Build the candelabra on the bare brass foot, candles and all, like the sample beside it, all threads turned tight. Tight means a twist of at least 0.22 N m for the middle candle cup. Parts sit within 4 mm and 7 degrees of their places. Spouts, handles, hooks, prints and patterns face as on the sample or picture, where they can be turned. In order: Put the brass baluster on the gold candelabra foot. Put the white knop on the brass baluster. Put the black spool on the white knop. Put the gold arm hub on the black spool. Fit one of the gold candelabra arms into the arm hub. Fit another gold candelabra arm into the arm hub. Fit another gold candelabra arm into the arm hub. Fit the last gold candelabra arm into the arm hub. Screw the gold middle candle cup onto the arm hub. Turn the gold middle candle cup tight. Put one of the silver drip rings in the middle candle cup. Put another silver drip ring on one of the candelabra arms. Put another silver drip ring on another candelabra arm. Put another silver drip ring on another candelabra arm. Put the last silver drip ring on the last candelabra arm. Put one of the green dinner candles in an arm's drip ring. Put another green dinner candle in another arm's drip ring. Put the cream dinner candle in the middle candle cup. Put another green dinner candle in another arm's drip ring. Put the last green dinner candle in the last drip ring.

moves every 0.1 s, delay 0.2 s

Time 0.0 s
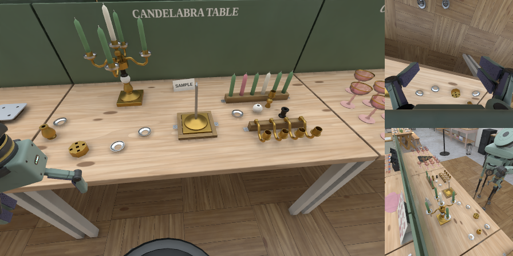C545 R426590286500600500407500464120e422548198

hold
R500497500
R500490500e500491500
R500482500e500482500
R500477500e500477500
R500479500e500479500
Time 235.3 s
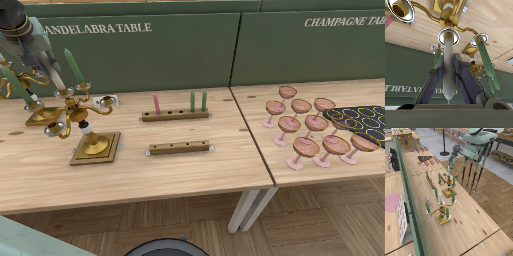C545 R393560373474585547412500452020e410549264

R500506501
R500503500
R500501501
R500500501
hold
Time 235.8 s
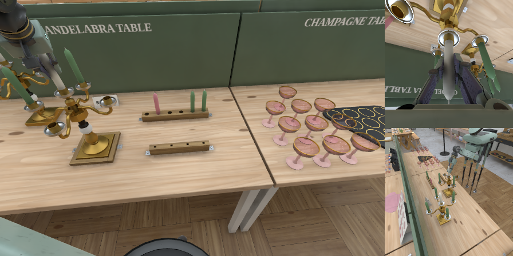C545 R393561373474585547412500452020e410550264

R501499500
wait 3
R500499500500500500520
hold
hold
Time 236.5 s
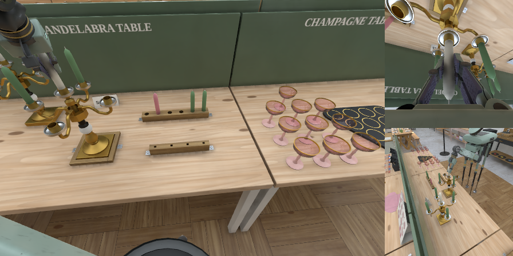C545 R393561373475585546412500452020e410550264

R500501500
hold
hold
R501499499
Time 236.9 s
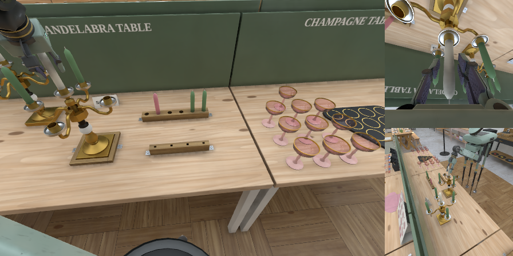C545 R393561373475585546412500452040e410550264

R504497492
R508493485
R511490479
R516491477500501500500e497500482
R527498480500503500500
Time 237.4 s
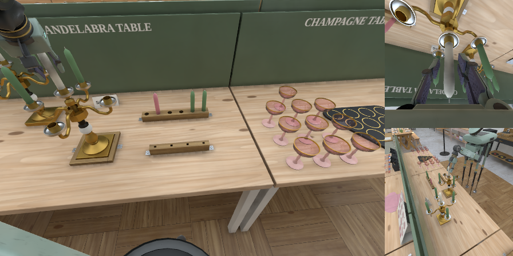C545 R394560370475585546412500452040e410549261

R540506486500505500500
R551516498499508500500
R555525510499510499500
R556531519500512499500
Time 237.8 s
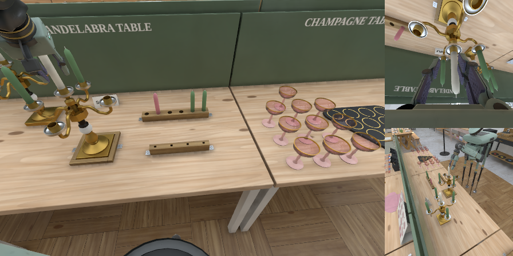C545 R405558362476584548410499456040e408550254

R553533522500511499500
R550533524500511499500
R549534526500511500500
R549536529500511500500e504517534
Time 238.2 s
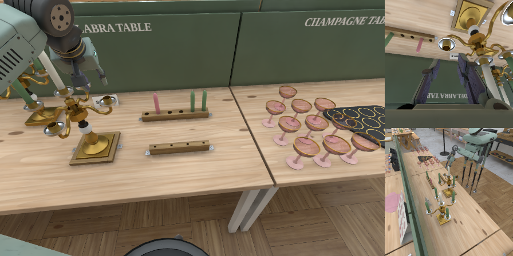C545 R428570368483585551405499470040e408554260

R547535530500511500500
R545535530500511499500
R544535530500511499500
R545535531500511500500
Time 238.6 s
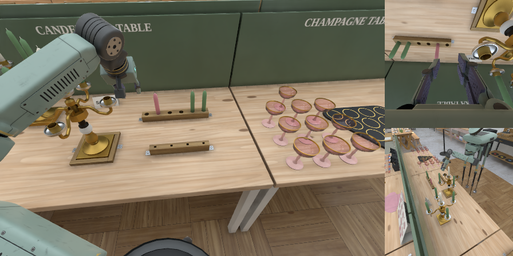C545 R448585380491585552401499485040e410560273

R546536532501511500500
R545535531501510500500
R545535531500510500500e520520535
R544534531500510500500e523521536
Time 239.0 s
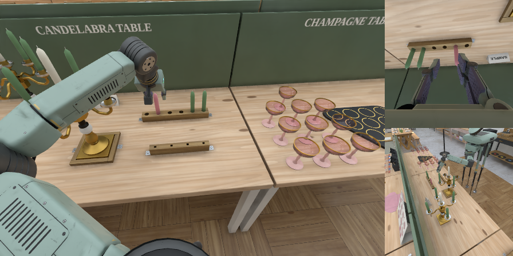C545 R467600393500585553400499501040e416566288

R544535533501510500500
R540533534501509499500
R534530533501507499500
R524524528501505500500
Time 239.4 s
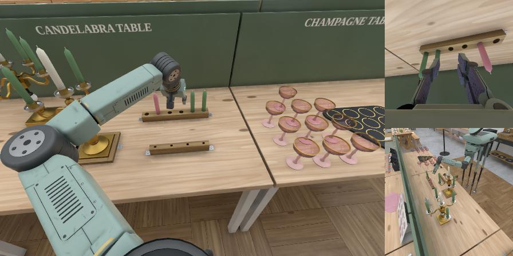C545 R487615406508585552401499515040e426574304

R513516520
R504507511
hold
hold
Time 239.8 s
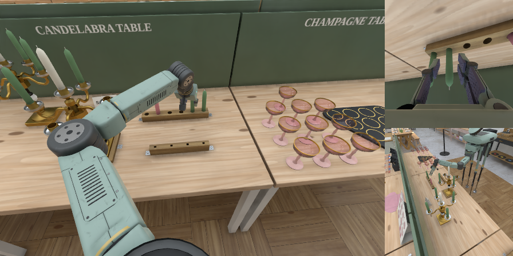C545 R498625417512585552403500523040e436579313

R499499500500500500500
hold
R500500502
R501504507
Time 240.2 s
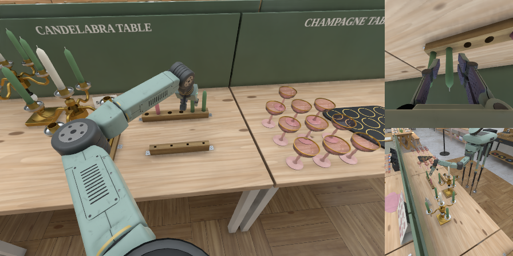C545 R498626418512585552403500523040e436579314

R502508513
R503511519
R504513521500500499500
R503512519
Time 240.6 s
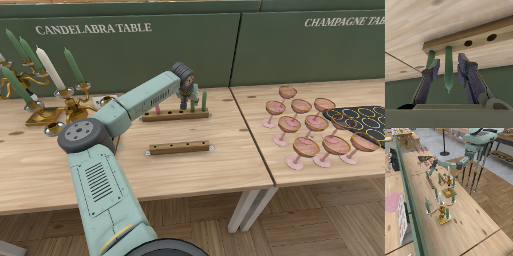C545 R498628422512585552403500523040e438580316

R503509515
R502504508
hold
hold
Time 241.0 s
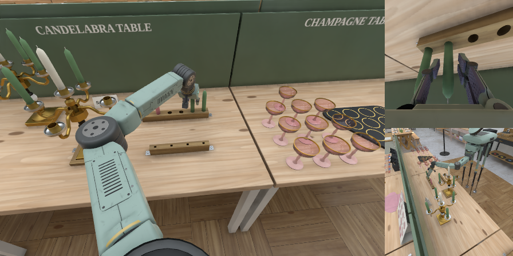C545 R500632429513585551403501523040e445583320

hold
R500500500500500500460
hold
hold
hold
